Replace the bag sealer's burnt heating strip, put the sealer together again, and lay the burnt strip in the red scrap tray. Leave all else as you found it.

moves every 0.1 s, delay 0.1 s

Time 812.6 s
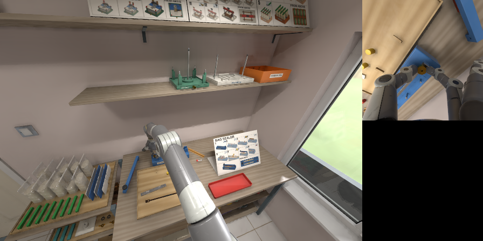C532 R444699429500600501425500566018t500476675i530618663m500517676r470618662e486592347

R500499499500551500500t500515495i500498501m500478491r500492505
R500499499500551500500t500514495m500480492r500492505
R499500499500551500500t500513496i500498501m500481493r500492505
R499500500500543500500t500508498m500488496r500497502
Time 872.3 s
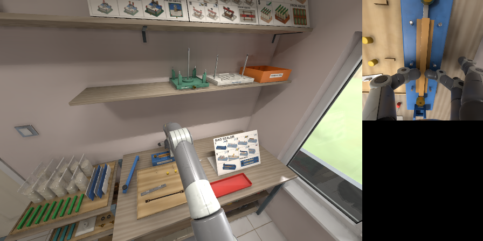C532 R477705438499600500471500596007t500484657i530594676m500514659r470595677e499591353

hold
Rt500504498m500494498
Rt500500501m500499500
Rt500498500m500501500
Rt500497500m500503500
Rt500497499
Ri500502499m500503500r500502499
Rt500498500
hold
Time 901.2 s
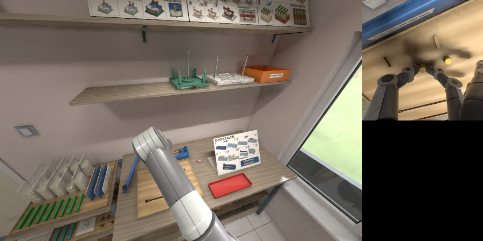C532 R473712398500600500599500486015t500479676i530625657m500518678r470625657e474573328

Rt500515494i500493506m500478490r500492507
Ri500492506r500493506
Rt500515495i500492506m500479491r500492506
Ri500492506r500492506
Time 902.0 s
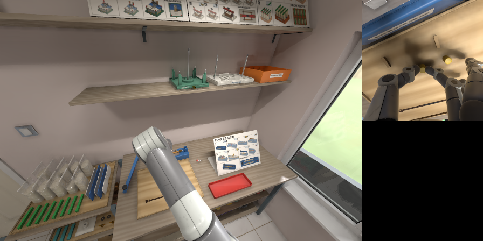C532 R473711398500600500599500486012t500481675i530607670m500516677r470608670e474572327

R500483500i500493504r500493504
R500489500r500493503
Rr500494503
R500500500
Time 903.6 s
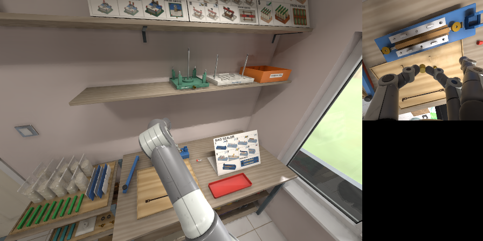C532 R473684422503600500600497494012t500481675i530597676m500516677r470594676e479573332

R500520519
R500520507
R500512501
hold
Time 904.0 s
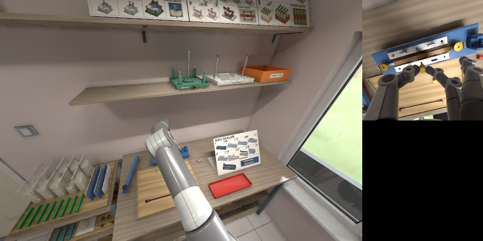C532 R473692431504600500600496497012t500481675i530597676m500516677r470594676e480584340

R500500499
hold
hold
R500500500
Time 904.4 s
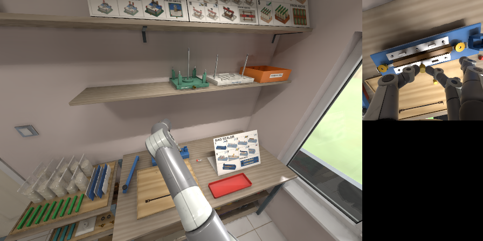C532 R473692431504600501600496497012t500481675i530597676m500516677r470594676e480584340

hold
R500503500
R499506500499499501500
R500507500
R501506500
R500506500
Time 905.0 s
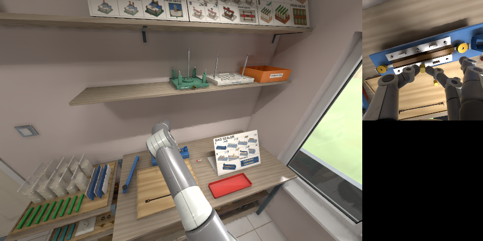C532 R473694431503600500600497498012t500481675i530597676m500516677r470594676e480585341

R499506500
R499506500
R500505500
R500504500
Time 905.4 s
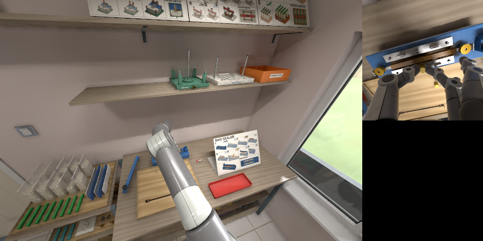C532 R472697431503600500600497498012t500481675i530597676m500516677r470594676e480587342

R500503500
R500501500
R500500500
hold
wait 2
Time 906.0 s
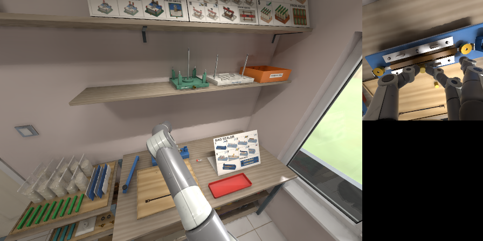C532 R472697431503600500600497498012t500481675i530597676m500517678r470594676e480587342

R500499500t500507498m500489496
Rt500501500m500499500
R500499500t500499500m500501500
Rt500497500m500502500
Rt500497499m500502499
R500497500
R501486499500499500500
R503476495500496500500t500499500i500512493m500502500r500513493
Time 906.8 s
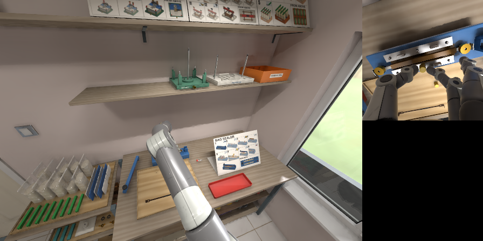C532 R472696431503600500600497498019t500478675i530597676m500520677r470594676e480586341

R511479481500489501500t500498501i500520488m500502501r500520489
R518489467500481501500i500520487m500502501
R522496461499476501500i500513490r500514490
R523500461499475501500i500506495r500512491
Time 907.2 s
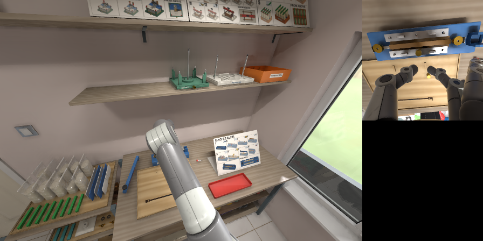C532 R478689421502600501598498520022t500476675i530616664m500522678r470613666e483573335

R521508464499477501500i500504497r500510492
R518515468499481500500
R513522477499486500500i500505496
R508527486499491500500i500505495
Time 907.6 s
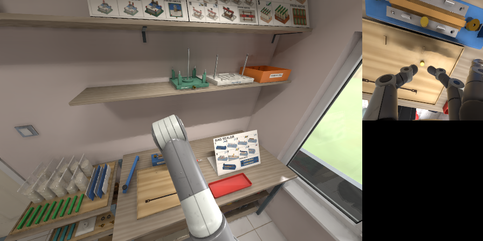C532 R487695405500600501585500552023t500476676i530620661m500522678r470624657e491561330

R505527493499496500500i500505496
R502523497499499500500i500505496
R501513499i500503497
Ri500503497
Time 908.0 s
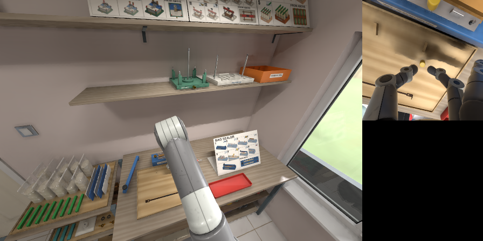C532 R489704403500600500583500556023t500476676i530623659m500522678r470624657e491565333

hold
R500500499
hold
R500500500
R500501500
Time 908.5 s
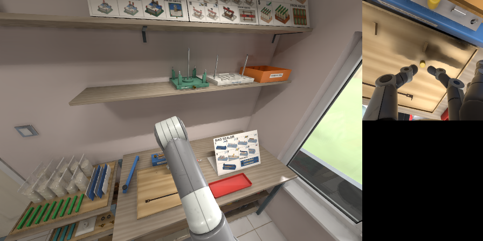C532 R489705402500600500583500556023t500476676i530625657m500522678r470624657e491565333

R500505500
R500510499500499500500
R500512499
R501511500
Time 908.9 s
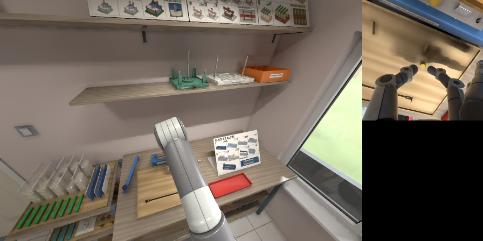C532 R488708402500600500582500557023t500476676i530625657m500522678r470624657e490566334

R501510500
R500509500
R500505500
R500502500
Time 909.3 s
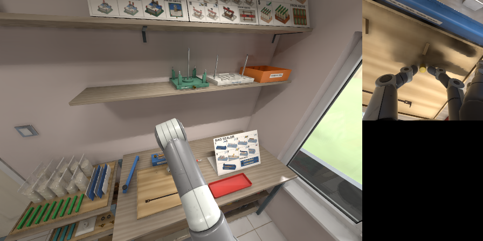C532 R489712402500600500582500557023t500476676i530625657m500522678r470624657e490569336

hold
Rt500504500m500496500
Rm500495500
Rt500505500m500495500
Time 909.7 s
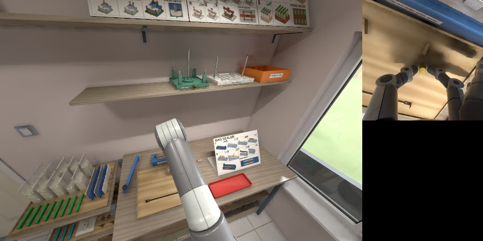C532 R489712402500600500582500557020t500477676i530625657m500520678r470624657e490569336

Rt500505500m500495500
Rt500502499m500495498
Rt500507497i500495505m500487494r500495504
Rt500512494i500493506m500479490r500493506
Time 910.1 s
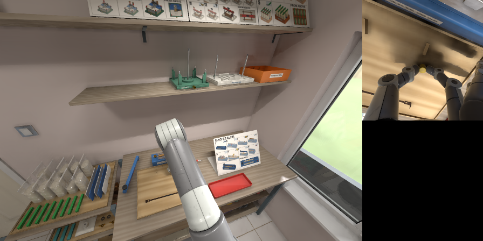C532 R489712402500600500582500557014t500480676i530625657m500517678r470624657e490569336

Rt500514494i500493506m500478490r500492506
Rt500514494i500492506r500492506
Ri500492506r500492506
Ri500492506r500492505
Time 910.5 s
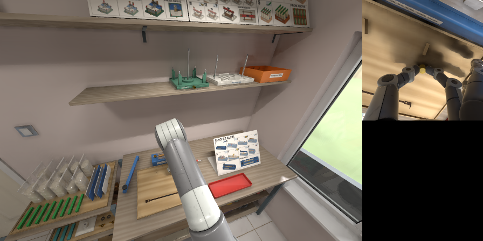C532 R489712402500600500582500557012t500481675i530616664m500516677r470615665e490569336

Ri500492505r500492505
R500499500i500492505r500492505
R500493500i500493504r500492505
R500488500i500493504r500492504
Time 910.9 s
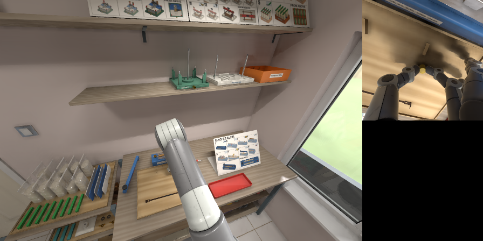C532 R489712402500600500582500557012t500481675i530606671m500516677r470605671e490569336

R500483500i500494503r500491504
R501482500
R501489500i500496502r500496502
hold
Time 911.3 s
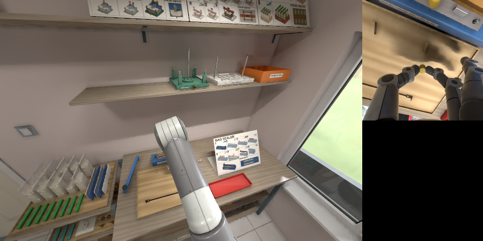C532 R489704402500600500583500556012t500481675i530599675m500516677r470595676e491565333

Ri500497501
hold
R500497500i500498501
R499485501
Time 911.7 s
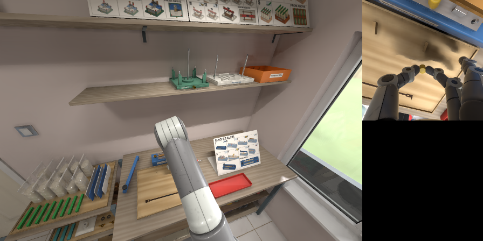C532 R489705402500600500583500557012t500481675i530596676m500516677r470594676e491565333

R498471503
R495463509
R492463518500500499500
R486471529
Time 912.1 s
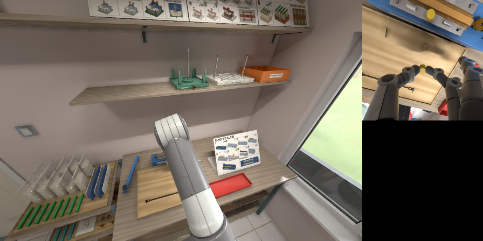C532 R487691406500600500583500556012t500481675i530595677m500516677r470594676e492560329

R482480536500500499500
R480490542501500499500
R479497545
R478500545501500499500
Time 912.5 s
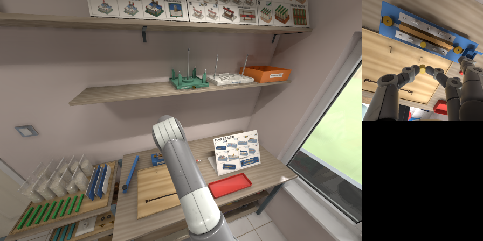C532 R479684422502600501582498557012t500481675i530595677m500516677r470594676e489566333

R478502544
R481509537
R487516529
R493520517
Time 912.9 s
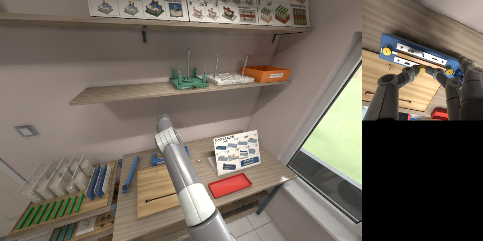C532 R470686440503600501582497557012t500481675i530595677m500516677r470594676e487585345

R498520506
R499512500
R500504500502500500500
hold
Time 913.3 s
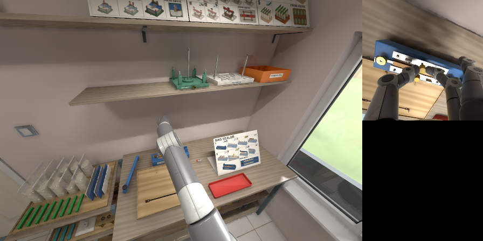C532 R469693443503600502582497556012t500481675i530595677m500516677r470594676e487594349

hold
hold
R500502500
R500505500500500501500
R501507500
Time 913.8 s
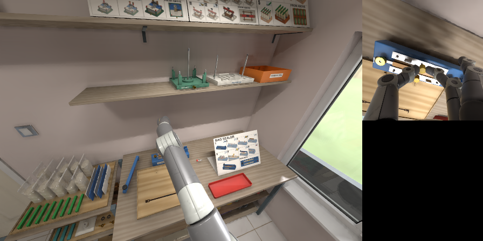C532 R469693443503600503582496556012t500481675i530595677m500516677r470594676e487594349

R501507500
R500506500
R500507501
R500507501
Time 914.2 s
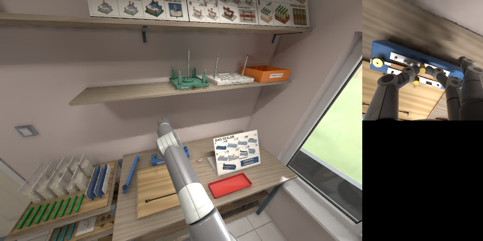C532 R469697443502600503582497556012t500481675i530595677m500516677r470594676e487595350

R500506500
R500504500
hold
R500501501
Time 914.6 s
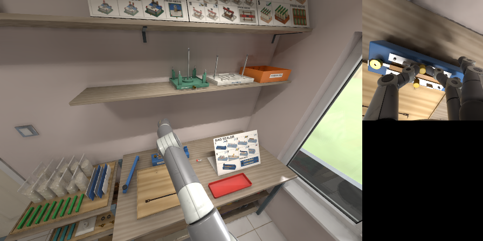C532 R469698443502600503582497556012t500481675i530595677m500516677r470594676e487596350

R500500501
hold
hold
R500500501
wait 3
R500499501
hold
R500498501
hold
hold
R500498501500500500500
hold
hold
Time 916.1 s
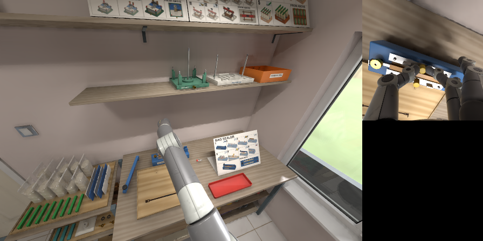C532 R469698443502600502583497556012t500481675i530595677m500516677r470594676e487596350

Rt500507498m500489496
R500499501t500501500m500499500
Rt500499500m500501500
Rt500498500m500503500
Rt500497499
hold
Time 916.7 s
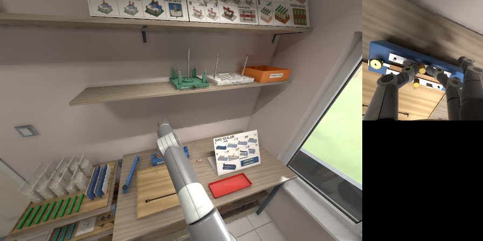C532 R469698443502600502583497556016t500479675i530595677m500518678r470594676e487596350

R500500500
hold
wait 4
R498492499500499500500t500492501i500512493m500507500r500513494
R496477497500496500500t500489502i500517491r500517491
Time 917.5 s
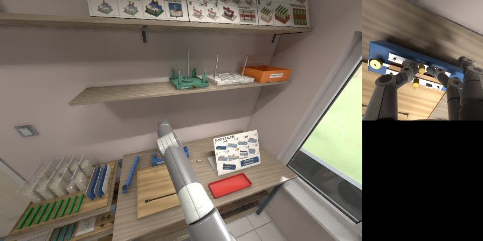C532 R469698443502600502583497556019t500478674i530595677m500520678r470594676e487596350

R489474493500488500500t500488502i500519489m500506500r500517490
R480485486499478500500t500496501i500516489m500503500r500516489
R475496483499473500500t500501500r500514490
R473499483500471500500i500508493r500510492
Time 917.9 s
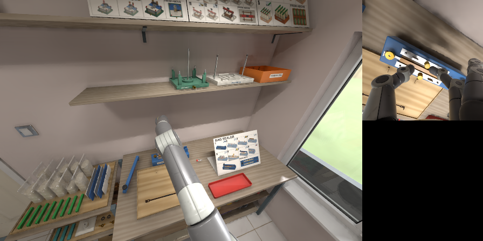C532 R462689438501600503566497575036t500468676i530617664m500527678r470617663e485588346

R473500482500470500500i500506495
R473500482499471500500r500502498
R473500483499471500500r500504496
R473500482499471500500r500504496
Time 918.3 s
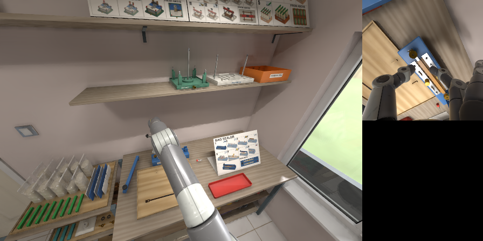C532 R452689432500600503531497595034t500470676i530624658m500527678r470622660e483585343

R473499482500471500500
R473499483500471500500r500504496
R473500482499471499500r500503497
R473500482499471499500
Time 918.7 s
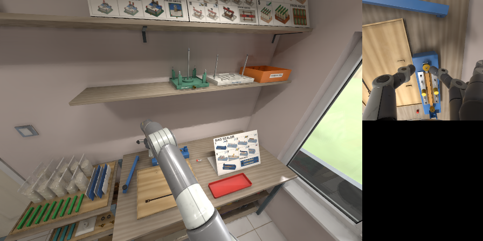C532 R438689423499600502480498598034t500470676i530625657m500527678r470622660e480583340

R473500482500471500500
R473500483500471500500
R473500483499471500500r500503497
R473500482499471500500
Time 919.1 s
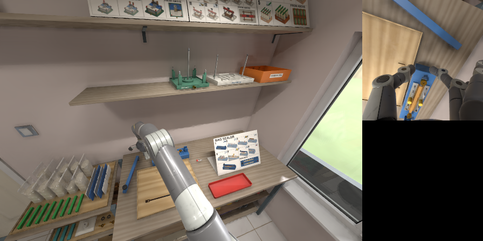C532 R427689416499600501442498582034t500470676i530625657m500527678r470621660e477583338

R473500482500471500500
R473500482500471500500r500503497
R473501483500471500500
R473504483500471499500r500503497
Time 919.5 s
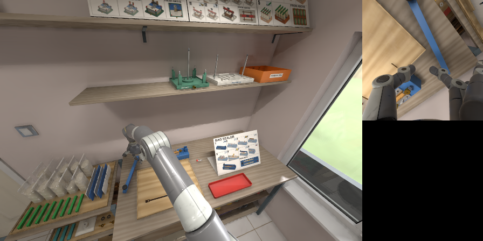C532 R415689408499600501412499547034t500470676i530625657m500527678r470620662e474584336

R474510483500473499500r500503497
R477520485500476500500r500506495
R484526490500482500500
R492527494500491500500r500507493
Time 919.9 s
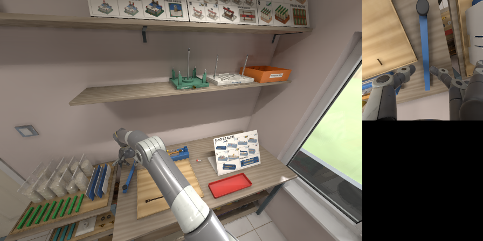C532 R404694401500600500400500507034t500470676i530625657m500527678r470618663e469590335

R497520499500497501500r500503497
R500509500r500502498
hold
Rr500505496
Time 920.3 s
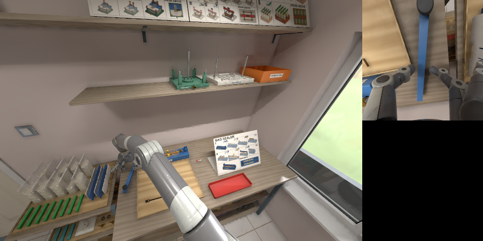C532 R401703399500600500400500498034t500470676i530625657m500527678r470622660e467595336

hold
Rr500502498
hold
R500502500
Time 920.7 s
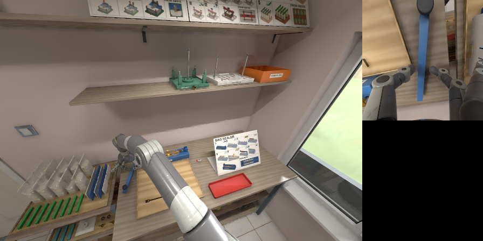C532 R401703399500600500400500498034t500470676i530625657m500527678r470625656e467595336

R500508501
R501512501
R501512501
R500511500
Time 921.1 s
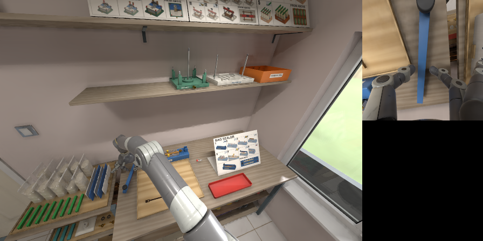C532 R401706399500600500400500498034t500470676i530625657m500527678r470625656e467597337

R500511500
R500508500
R500503500
hold
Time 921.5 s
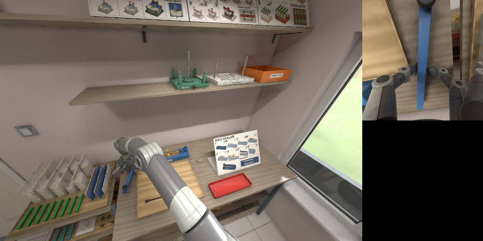C532 R401710399500600500400500498034t500470676i530625657m500527678r470625656e467600337

Rt500504500m500496500
Rt500511500m500489500
Rt500506499i500499501m500492498r500498502
Rt500502500i500500499m500498500r500499500
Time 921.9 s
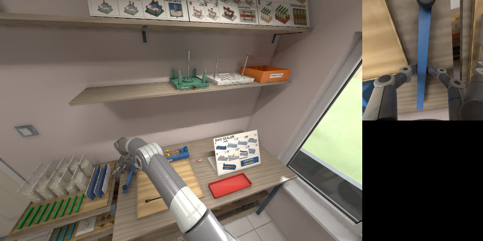C532 R401710399500600500400500498022t500475676i530625657m500521678r470625657e467600337

Rt500502499m500497499
Rt500512496i500498502m500484494r500496503
Rt500520492i500497503m500471487r500495505
Rt500523490i500494505m500467484r500493506
